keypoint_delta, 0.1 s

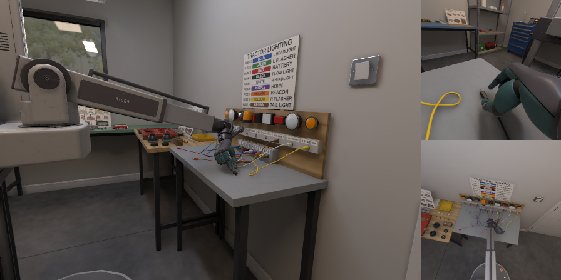R 102 262 870, 40 84 -38, -56 -11 -82, 11, tips 15 26 122, 15 68 123, 6 36 86, -8 32 78, -18 32 70. Base. Camera 1074, 0 17 99, 100 -2 0

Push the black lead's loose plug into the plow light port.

R510512497488502492493503504t500504500i501494499m500500499r500499499l500500500
